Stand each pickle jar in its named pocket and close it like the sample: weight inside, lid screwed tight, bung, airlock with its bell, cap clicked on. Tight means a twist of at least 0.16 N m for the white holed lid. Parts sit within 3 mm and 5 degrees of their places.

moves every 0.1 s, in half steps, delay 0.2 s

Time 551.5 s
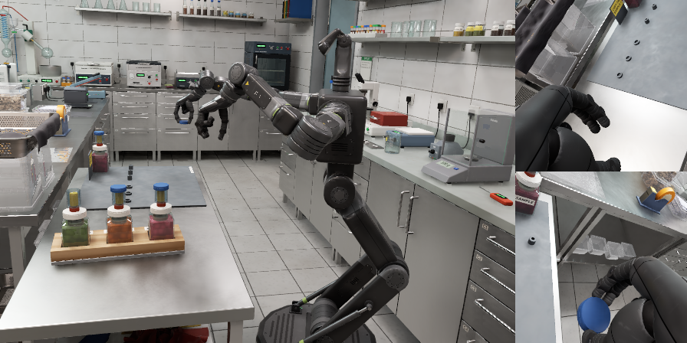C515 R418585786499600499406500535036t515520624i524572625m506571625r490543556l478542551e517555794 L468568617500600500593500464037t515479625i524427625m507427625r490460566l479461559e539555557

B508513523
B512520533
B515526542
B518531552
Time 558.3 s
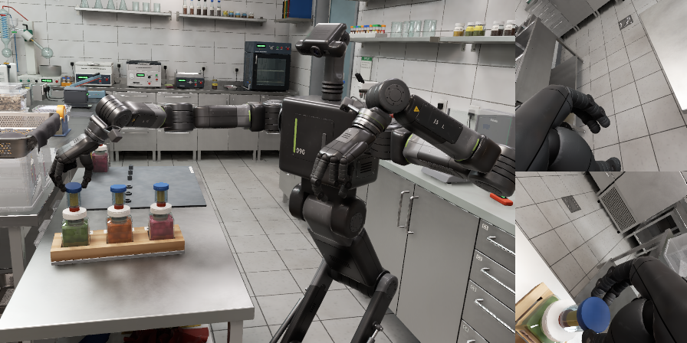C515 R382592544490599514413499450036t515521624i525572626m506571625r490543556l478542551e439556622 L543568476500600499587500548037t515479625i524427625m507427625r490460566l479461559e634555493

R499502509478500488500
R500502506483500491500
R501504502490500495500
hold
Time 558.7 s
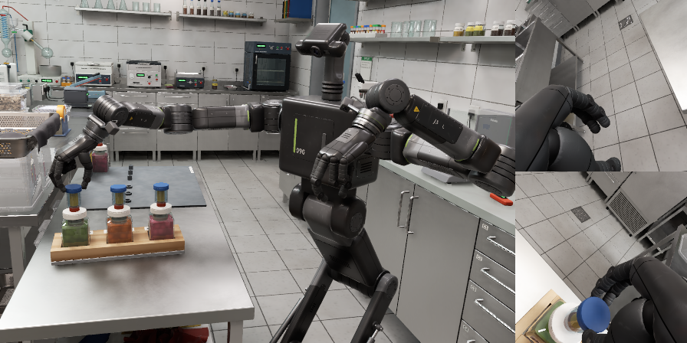C515 R382593545498600501413499451036t515521624i525572626m506571625r490543556l478542551e438559627 L542568477500600499587500548037t515479625i524427625m507427625r490460566l479461559e634555493

hold
hold
hold
Rt502514497i498491498
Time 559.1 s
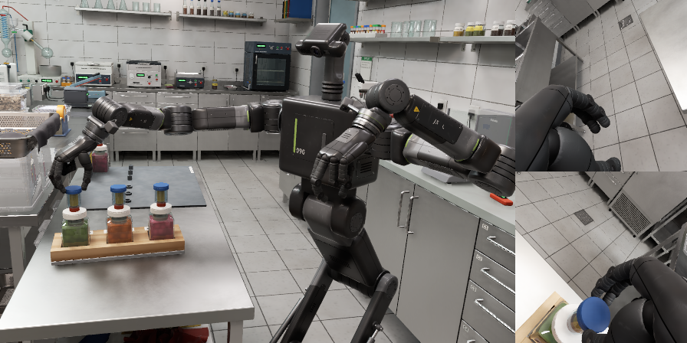C515 R382594545500600497413498451036t515521624i525572626m506571625r490543556l478542551e437560629 L542568476500600499587500548037t515479625i524427625m507427625r490460566l479461559e634555493

hold
hold
hold
hold
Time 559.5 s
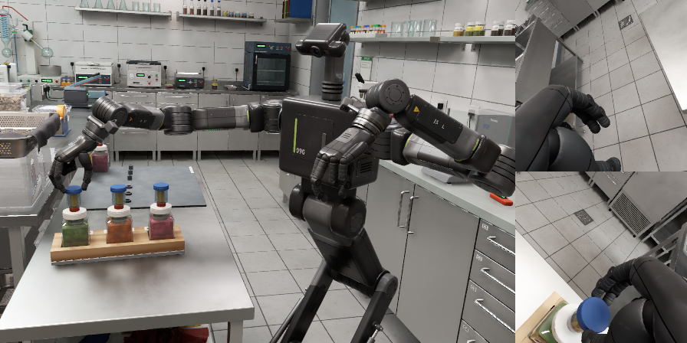C515 R382594545500600497413498451036t516520624i524572626m506571625r490543556l478542551e437560629 L542568477500600499587500548037t515479625i524427625m507427625r490460566l479461559e634555493

hold
hold
hold
hold
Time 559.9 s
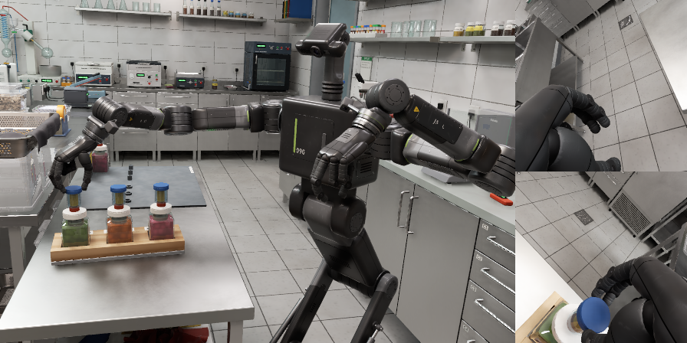C515 R382594545500600497413498451036t516520624i524572626m506571625r490543556l478542551e437560629 L542568476500600499587500548037t515479625i524427625m507427625r490460566l479461559e634555493

hold
R501500502t502517497i499490498m499492498
R500500500t502519496i499489498m499491498
R500504500t502520495
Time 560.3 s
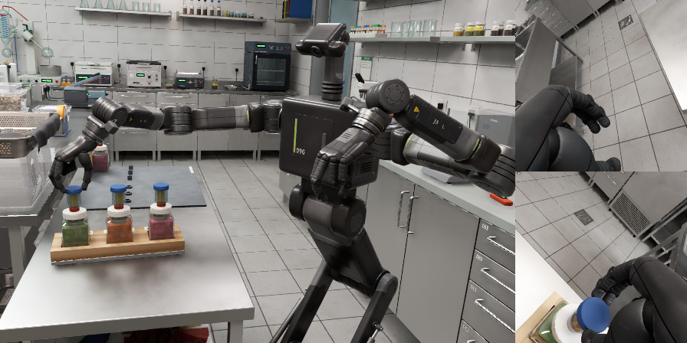C515 R382594545500600497413498451036t516520624i524572626m506571625r490543556l478542551e437560629 L542568476500600499587500548037t515479625i524427625m507427625r490460566l479461559e634555493

R501506502i498489497
R501508502
R501508502
hold
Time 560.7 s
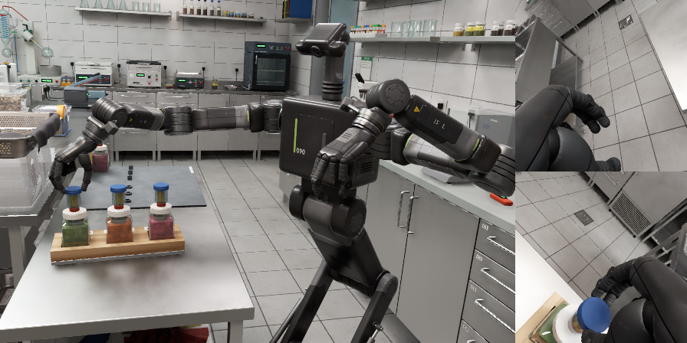C515 R382594544500600496413498451035t516521624i524571625m505571625r490543556l478542551e438560628 L543568477500600499587500548037t515479625i524427625m507427625r490460566l479461559e634555493

hold
R499502502
R499496502
R499492502
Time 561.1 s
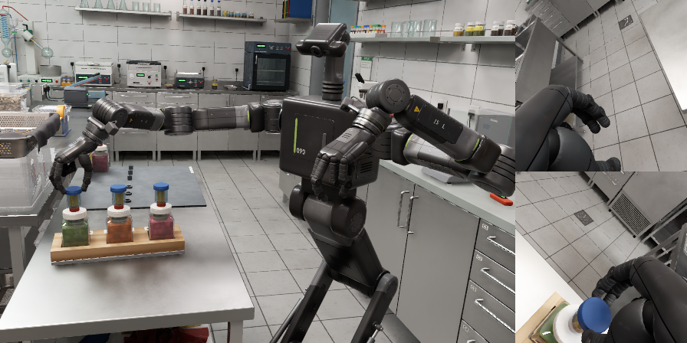C515 R382594544500600496413498451035t516520624i524571625m505571625r490543556l478542551e438560628 L543568477500600499587500548037t515479625i524427625m507427625r490460566l479461559e634555493

R501488502
hold
Rt501520496m501492497
hold
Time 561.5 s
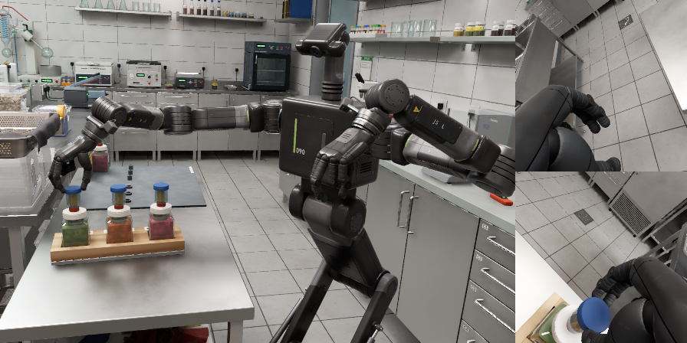C515 R382593544500600497413499451035t516521624i524571625m505571625r490543556l478542551e438559628 L542568476500600499587500548037t515479625i524427625m507427625r490460566l479461559e634555493

hold
hold
hold
hold
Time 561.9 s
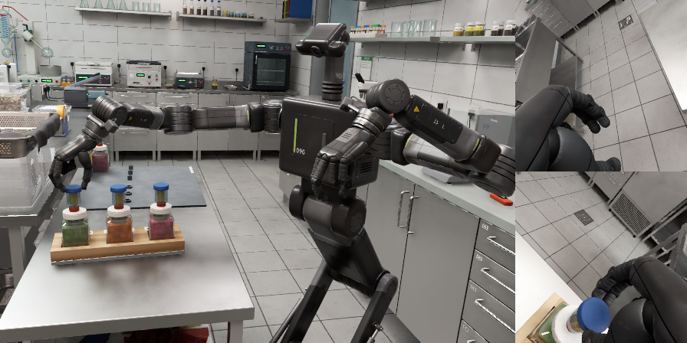C515 R382593544500600497413498451036t515520624i524571625m506571625r490543556l478542551e438559628 L543568477500600499587500548037t515479625i524427625m507427625r490460566l479461559e634555493

hold
hold
hold
hold
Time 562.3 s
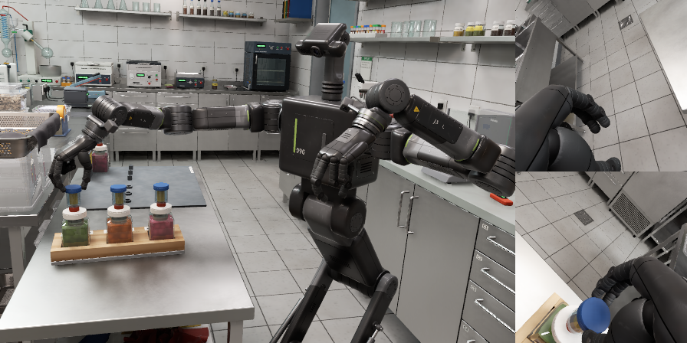C515 R382593544500600497413499451036t515520624i524571625m506571625r490543556l478542551e438559628 L542568476500600499587500548037t515479625i524427625m507427625r490460566l479461559e634555493

hold
hold
hold
hold
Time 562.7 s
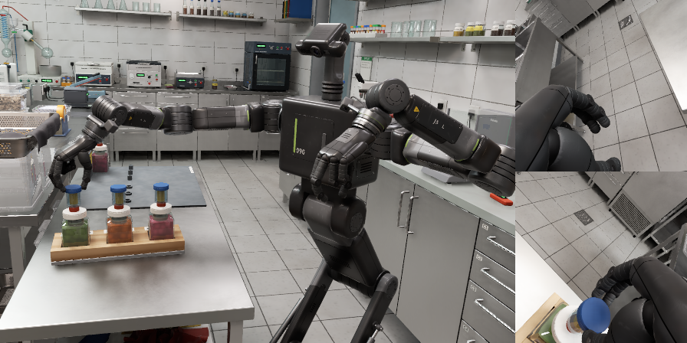C515 R382593544500600497413498451036t515520624i524571625m506571625r490543556l478542551e438559628 L542568477500600499587500548037t515479625i524427625m507427625r490460566l479461559e634555493

hold
hold
hold
hold
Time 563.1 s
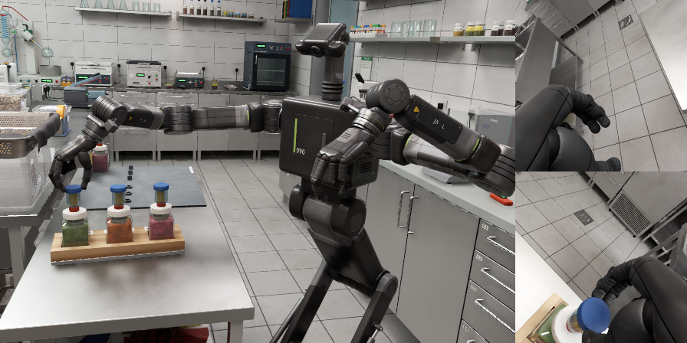C515 R382593544500600497413498451036t515520624i524571625m506571625r490543556l478542551e438559628 L542568477500600499587500548037t515479625i524427625m507427625r490460566l479461559e634555493

hold
hold
hold
hold
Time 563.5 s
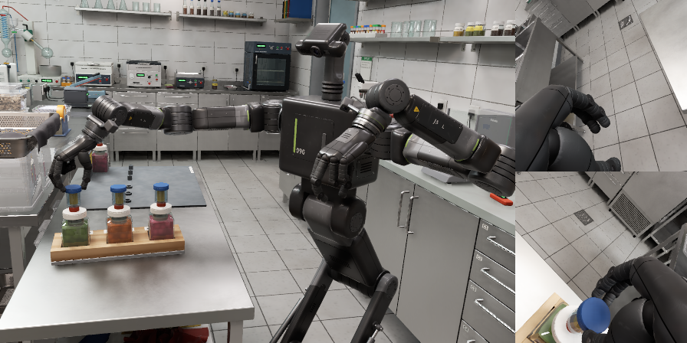C515 R382593544500600497413498451036t515520624i524571625m506571625r490543556l478542551e438559628 L542568477500600499587500548037t515479625i524427625m507427625r490460566l479461559e634555493

R501500502
R501504502
hold
hold
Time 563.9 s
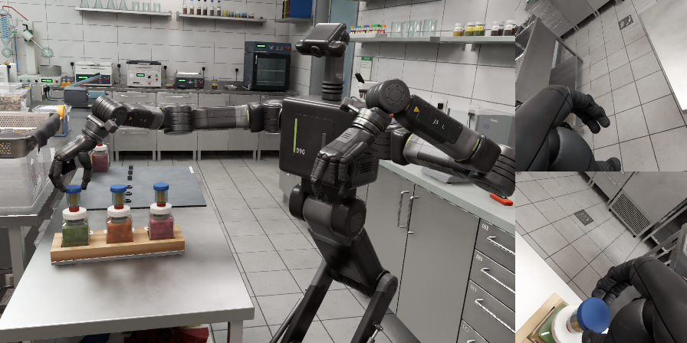C515 R382593544500600497413498451036t515520624i524571625m506571625r490543556l478542551e438559628 L542568477500600499587500548037t515479625i524427625m507427625r490460566l479461559e634555493

hold
hold
hold
Rt501519495i499490498
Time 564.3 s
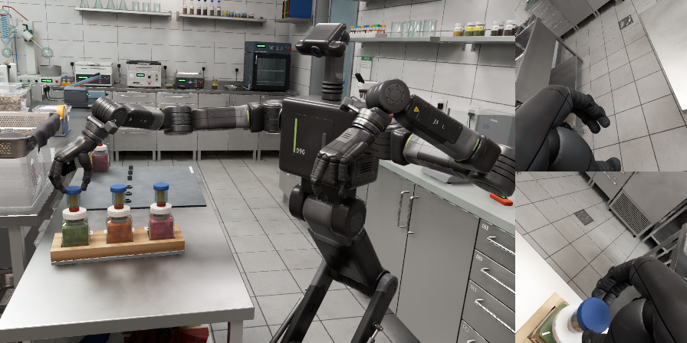C515 R382594544500600497413498451036t515520624i524571625m506571625r490543556l478542551e438560628 L542568476500600499587500548037t515479625i524427625m507427625r490460566l479461559e634555493

Rt501509498i500495499m500496499
Rt501500500i499500500m500500501
Rt500499500i499501500m500501500
Rt500499500i500502500m500502500
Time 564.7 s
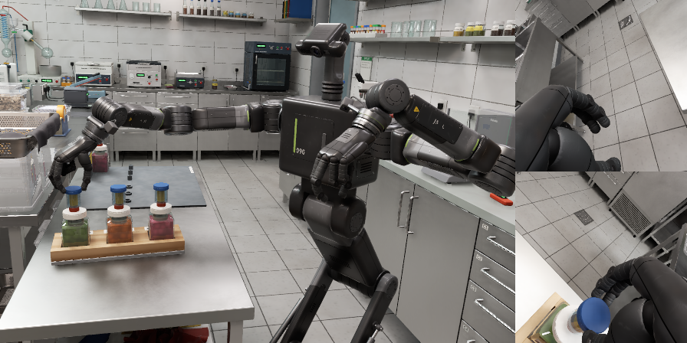C515 R382594544500600497413498451036t515520624i525571625m506571625r490543556l478542551e438560628 L542568476500600499587500548037t515479625i524427625m507427625r490460566l479461559e634555493

Rt500499500i500502500m500502499
Rt500497500i500503500m500503500
Rt500492500i500508500m500509500r500499502l501498502
Ri500509500m500510500r500498506l501498506
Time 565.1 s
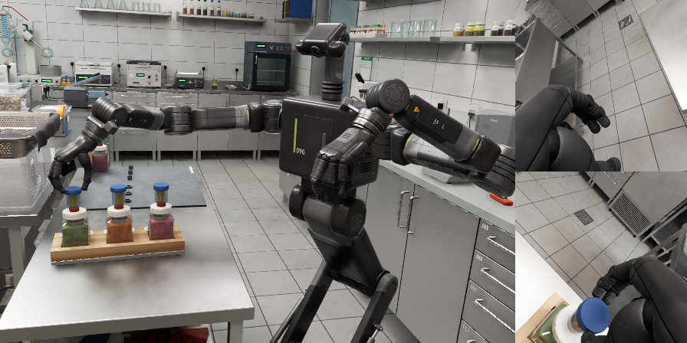C515 R382594544500600497413498451041t515518624i524574625m506574625r490543556l478542551e438560628 L542568477500600499587500548037t515479625i524427625m507427625r490460566l479461559e634555493

Rr500499504l500500504
Rr500499503l500499503
Rr500498503l500500502
Rr500498504
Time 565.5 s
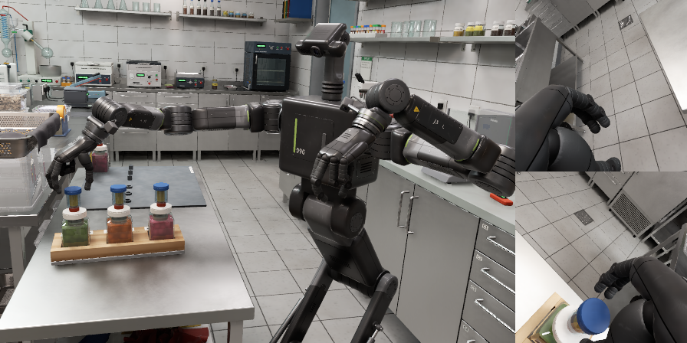C515 R382594544500600497413498451058t515510624i524583625m506584625r490541561l478540556e438560628 L542568476500600499587500548037t515479625i524427625m507427625r490460566l479461559e634555493

Rl500500502
hold
R501494504r500501501l500500502
R501484504
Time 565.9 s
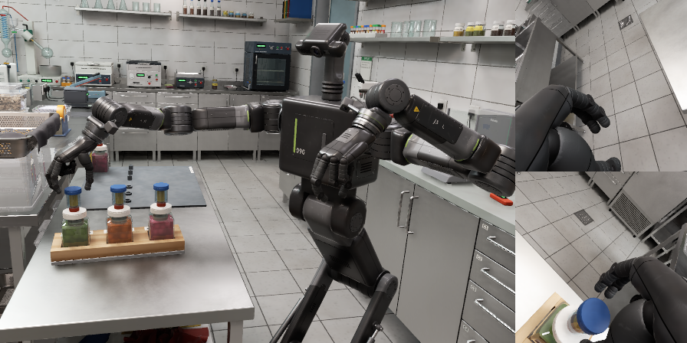C515 R382594544500600497413498451059t515510624i524583625m506584625r490539564l478539558e438560628 L542568476500600499587500548037t515479625i524427625m507427625r490460566l479461559e634555493

R501466502r500501501l501500501
R501450502
R501454502
hold
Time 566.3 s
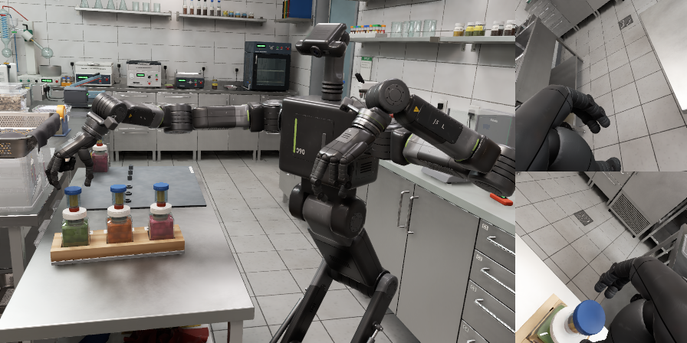C515 R382591544500600497413498451059t515510624i524583625m506584625r490540565l478539560e438558628 L542568477500600499587500548037t515479625i524427625m507427625r490460566l479461559e634555493

hold
hold
hold
hold
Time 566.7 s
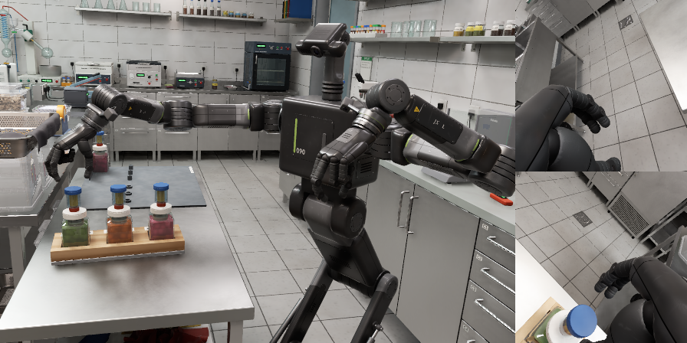C515 R382585544500600497413498451059t515510624i524583625m506584625r490540566l479539560e438555627 L543568476500600499587500548037t515479625i524427625m507427625r490460566l479461559e634555493

hold
hold
hold
hold
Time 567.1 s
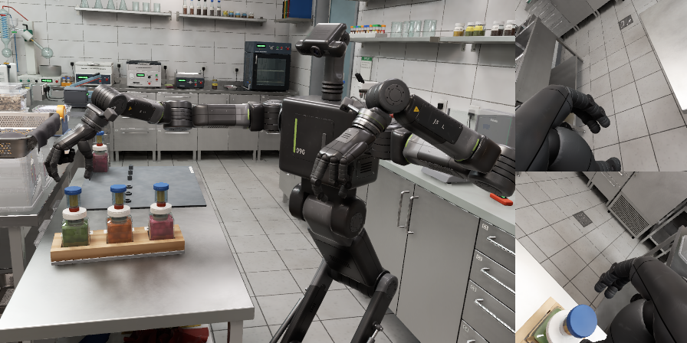C515 R382585544500600497413498451059t515510624i524583625m506584625r490540566l479539560e438555627 L542568476500600499587500548037t515479625i524427625m507427625r490460566l479461559e634555493

hold
hold
hold
hold
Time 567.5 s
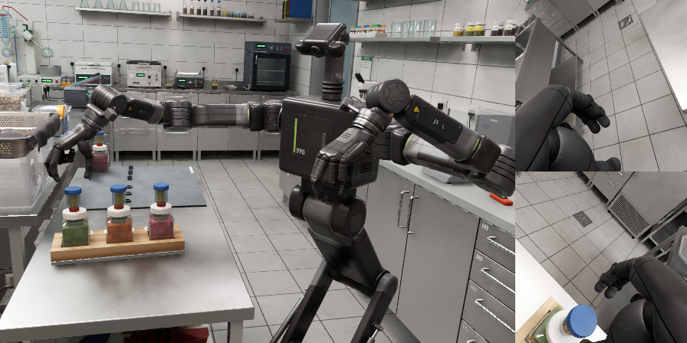C515 R382586544500600497413498451059t515510624i524583625m506584625r490540566l479539560e438555627 L542568476500600499587500548037t515479625i524427625m507427625r490460566l479461559e634555493

hold
hold
hold
hold
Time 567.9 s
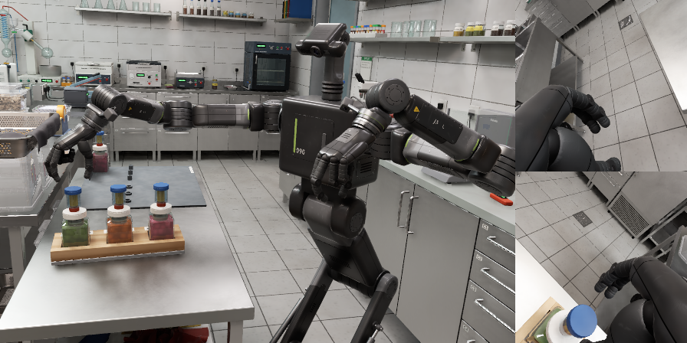C515 R382585544500600497413498451059t515510624i524583625m506584625r490540566l479539560e438555627 L542568476500600499587500548037t515479625i524427625m507427625r490460566l479461559e634555493

hold
hold
hold
hold
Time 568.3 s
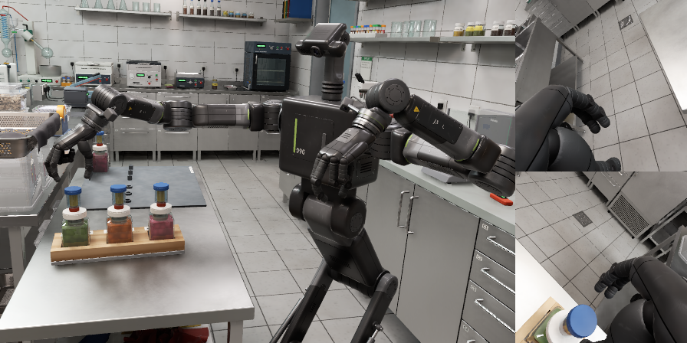C515 R382585544500600497413498451059t515510624i524583625m506584625r490540566l479539560e438555627 L542568476500600499587500548037t515479625i524427625m507427625r490460566l479461559e634555493

hold
hold
R515484521500496500500
R529468539500490500500
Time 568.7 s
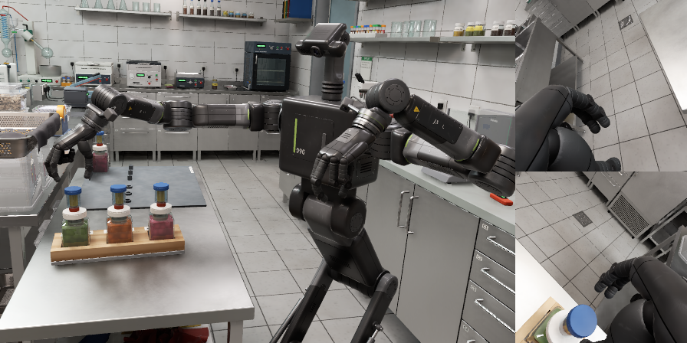C515 R382585544500600497413498451059t515510624i524583625m506584625r490540566l479539560e438555627 L542568476500600499587500548037t515479625i524427625m507427625r490460566l479461559e634555493

R543454560500486500500
R553450572500484500500
R559452578502482499500
R560454580502480499500
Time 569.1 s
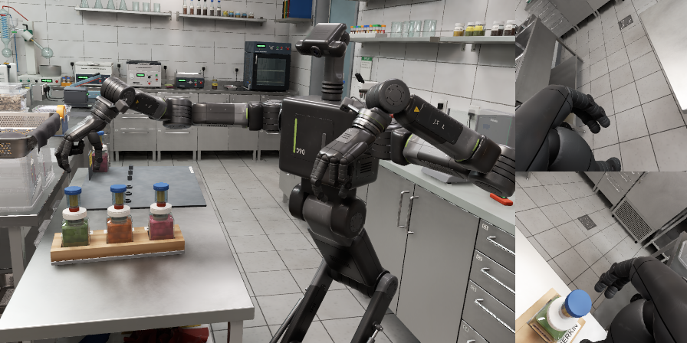C515 R388580552500600497417498445059t515510624i524583625m506584625r490540566l479539560e436555636 L542568476500600499587500548037t515479625i524427625m507427625r490460566l479461559e634555493

R562458579502480499500
R563464581501480498500
R563470581501480498500
R563476583504480499500
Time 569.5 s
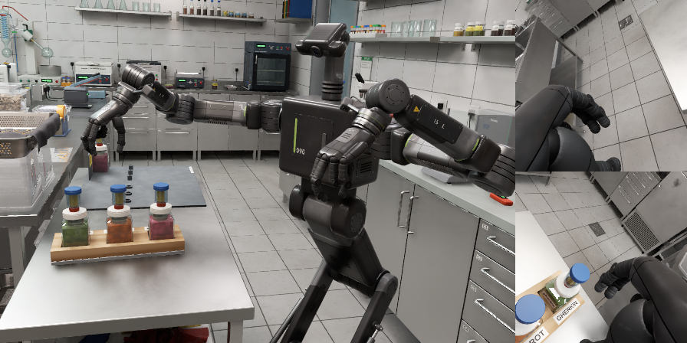C515 R400571567499600497424498435059t515510624i524583625m506584625r490540566l479539560e436553653 L542568477500600499587500548037t515479625i524427625m507427625r490460566l479461559e634555493

R566482584504480499500
R566486586502478499500
R566494584502478499500
R563498583502480499500
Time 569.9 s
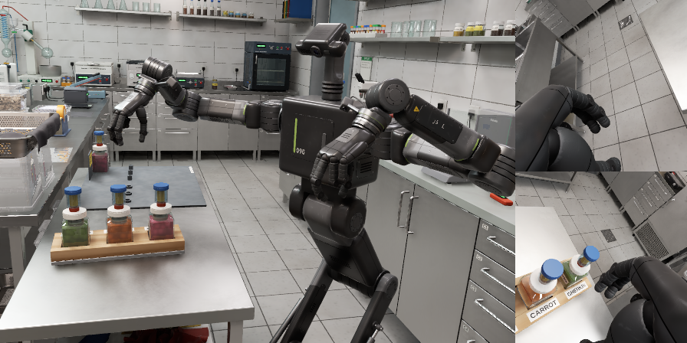C515 R413567583500600499434499425059t515510624i524583625m506584625r490540566l479539560e439553670 L542568477500600499587500548037t515479625i524427625m507427625r490460566l479461559e634555493

R558504572501482498500
R545506559501484498500
R527504534
hold
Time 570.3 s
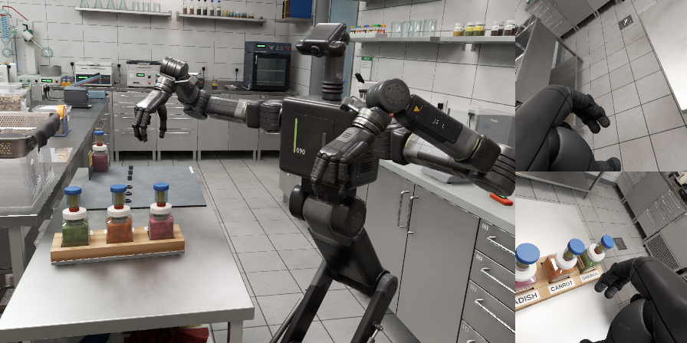C515 R425567598499600499444499417059t515510624i524583625m506584625r490540566l479539560e447553687 L543568477500600499587500548037t515479625i524427625m507427625r490460566l479461559e634555493

R502500499
hold
hold
hold
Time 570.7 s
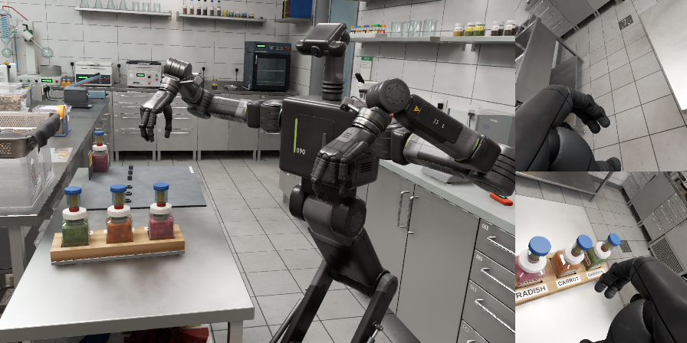C515 R427568601500600500446500416059t515510624i524583625m506584625r490540566l479539560e450553692 L543568477500600499587500548037t515479625i524427625m507427625r490460566l479461559e634555493

hold
R498500499
hold
hold
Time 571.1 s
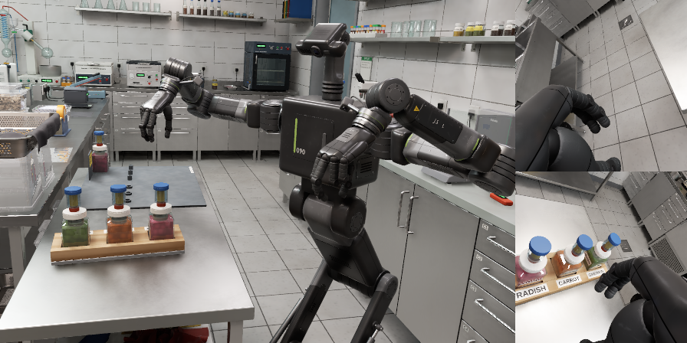C515 R427568601500600500446500416059t515510624i524583625m506584625r490540566l479539560e450553692 L543568477500600499587500548037t515479625i524427625m507427625r490460566l479461559e634555493

hold
hold
hold
hold
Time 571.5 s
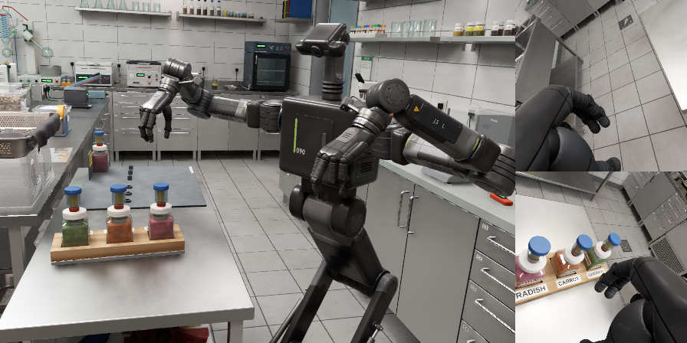C515 R427568601500600500446500416059t515510624i524583625m506584625r490540566l479539560e450553692 L543568477500600499587500548037t515479625i524427625m507427625r490460566l479461559e634555493

hold
hold
hold
hold
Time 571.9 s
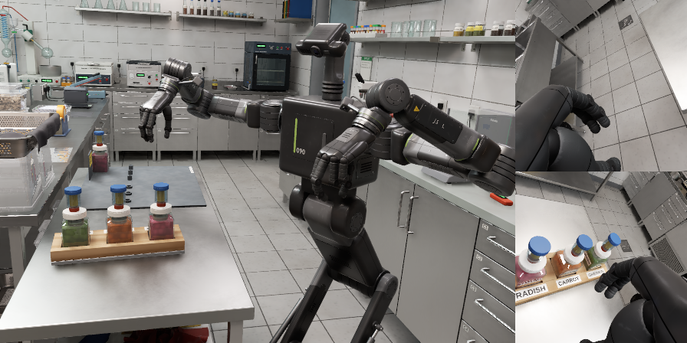C515 R427568601500600500446500416059t515510624i524583625m506584625r490540566l479539560e450553692 L543568477500600499587500548037t515479625i524427625m507427625r490460566l479461559e634555493

hold
hold
hold
hold
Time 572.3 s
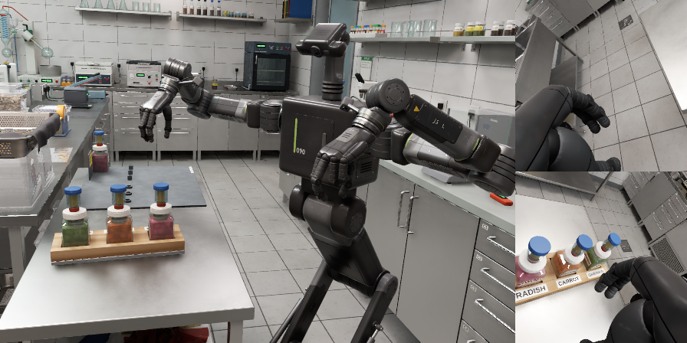C515 R427568601500600500446500416059t515510624i524583625m506584625r490540566l479539560e450553692 L543568477500600499587500548037t515479625i524427625m507427625r490460566l479461559e634555493

hold
hold
hold
hold
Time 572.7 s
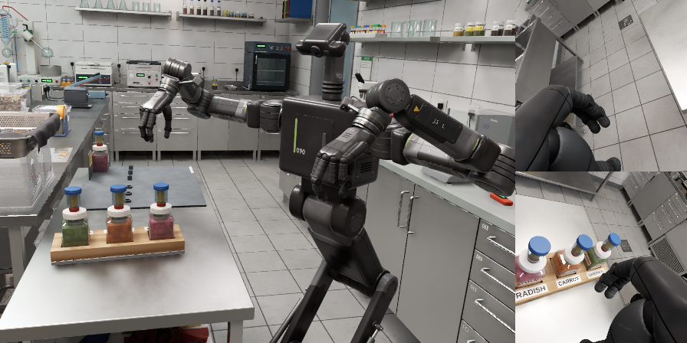C515 R427568601500600500446500416059t515510624i524583625m506584625r490540566l479539560e450553692 L543568477500600499587500548037t515479625i524427625m507427625r490460566l479461559e634555493

hold
hold
hold
hold
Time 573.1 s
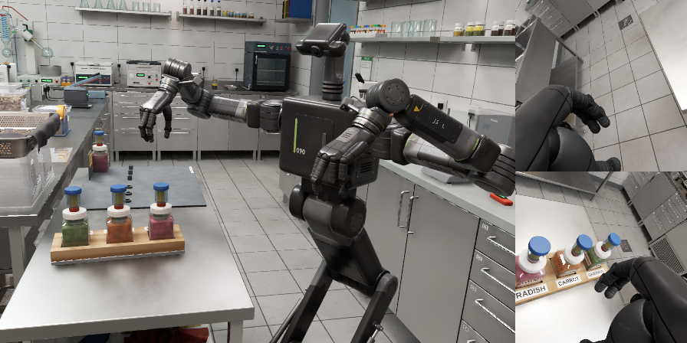C515 R427568601500600500446500416059t515510624i524583625m506584625r490540566l479539560e450553692 L543568477500600499587500548037t515479625i524427625m507427625r490460566l479461559e634555493

hold
hold
hold
hold
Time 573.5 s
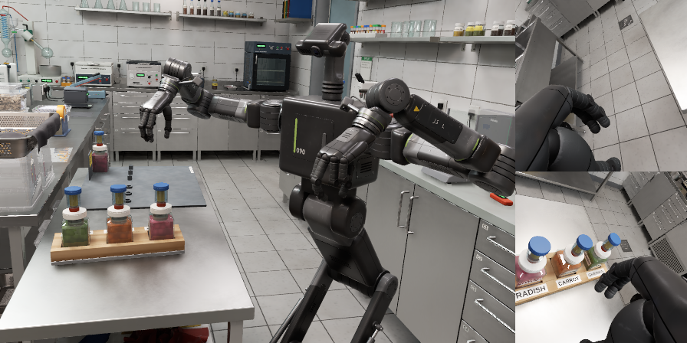C515 R427568601500600500446500416059t515510624i524583625m506584625r490540566l479539560e450553692 L543568477500600499587500548037t515479625i524427625m507427625r490460566l479461559e634555493

hold
hold
hold
hold
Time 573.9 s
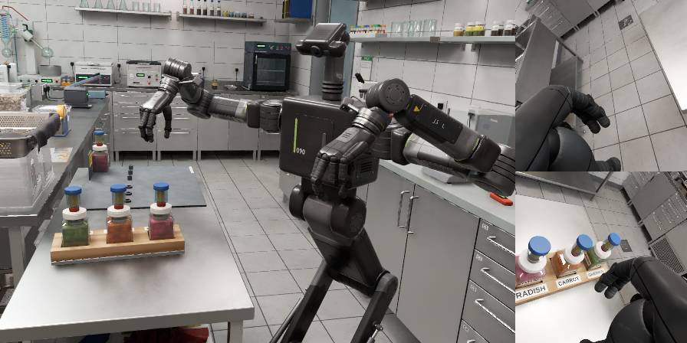C515 R427568601500600500446500416059t515510624i524583625m506584625r490540566l479539560e450553692 L543568477500600499587500548037t515479625i524427625m507427625r490460566l479461559e634555493

hold
hold
hold
hold
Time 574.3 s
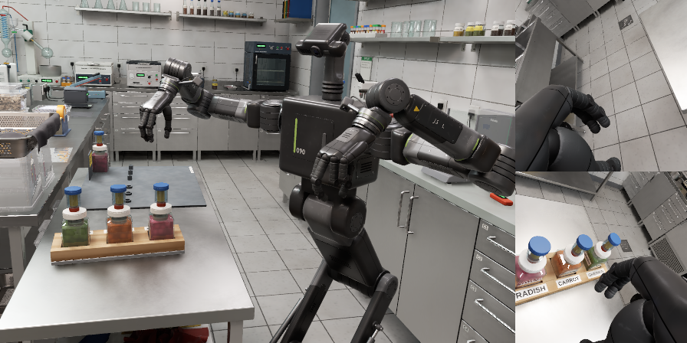C515 R427568601500600500446500416059t515510624i524583625m506584625r490540566l479539560e450553692 L543568477500600499587500548037t515479625i524427625m507427625r490460566l479461559e634555493

hold
hold
hold
hold
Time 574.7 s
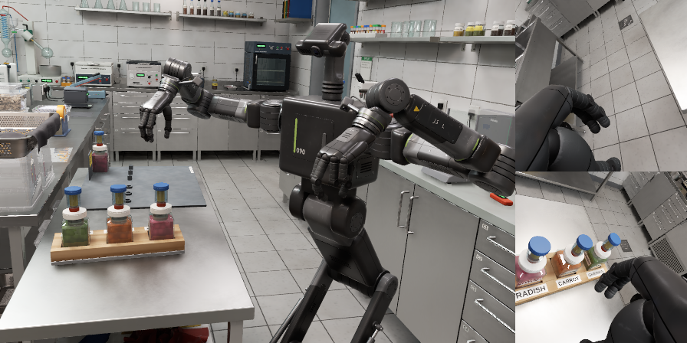C515 R427568601500600500446500416059t515510624i524583625m506584625r490540566l479539560e450553692 L543568477500600499587500548037t515479625i524427625m507427625r490460566l479461559e634555493

hold
hold
hold
hold
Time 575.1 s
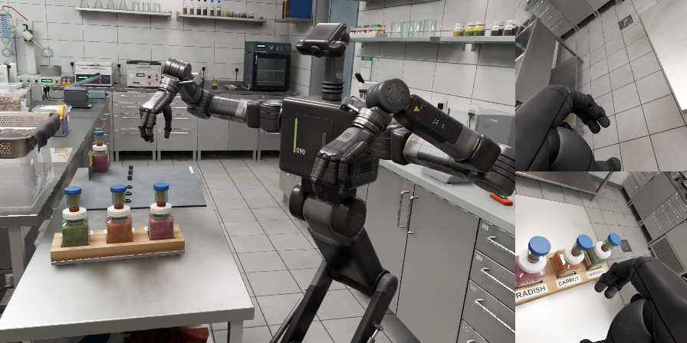C515 R427568601500600500446500416059t515510624i524583625m506584625r490540566l479539560e450553692 L543568477500600499587500548037t515479625i524427625m507427625r490460566l479461559e634555493

hold
hold
hold
hold
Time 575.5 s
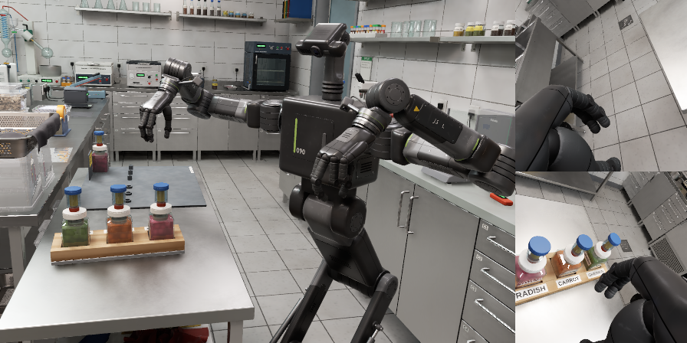C515 R427568601500600500446500416059t515510624i524583625m506584625r490540566l479539560e450553692 L543568477500600499587500548037t515479625i524427625m507427625r490460566l479461559e634555493

hold
hold
hold
hold
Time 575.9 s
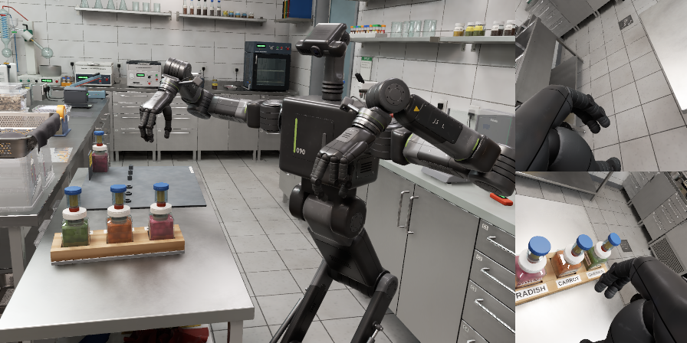C515 R427568601500600500446500416059t515510624i524583625m506584625r490540566l479539560e450553692 L543568477500600499587500548037t515479625i524427625m507427625r490460566l479461559e634555493

hold
hold
hold
hold
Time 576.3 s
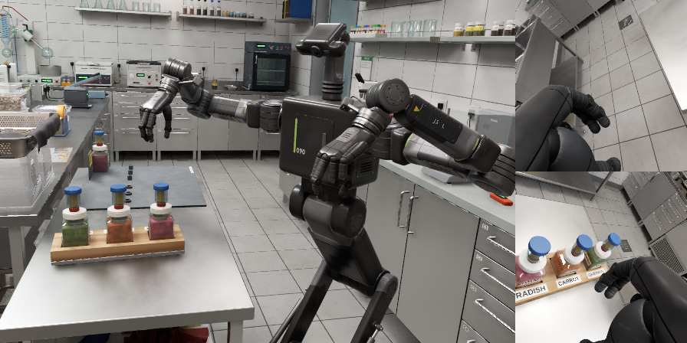C515 R427568601500600500446500416059t515510624i524583625m506584625r490540566l479539560e450553692 L543568477500600499587500548037t515479625i524427625m507427625r490460566l479461559e634555493

hold
hold
hold
hold
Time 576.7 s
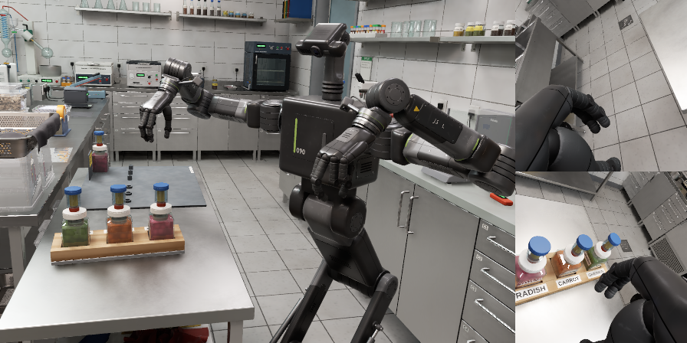C515 R427568601500600500446500416059t515510624i524583625m506584625r490540566l479539560e450553692 L543568477500600499587500548037t515479625i524427625m507427625r490460566l479461559e634555493

hold
hold
hold
hold
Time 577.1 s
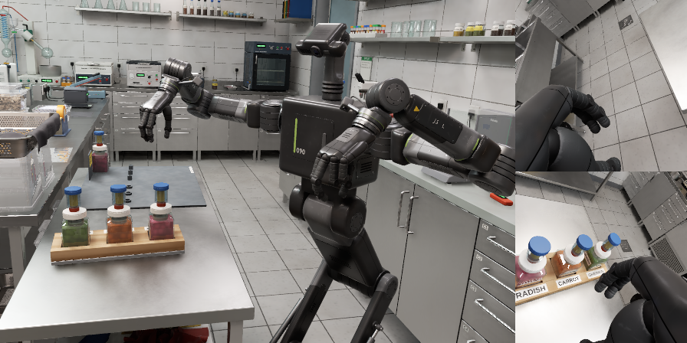C515 R427568601500600500446500416059t515510624i524583625m506584625r490540566l479539560e450553692 L543568477500600499587500548037t515479625i524427625m507427625r490460566l479461559e634555493

hold
hold
hold
hold
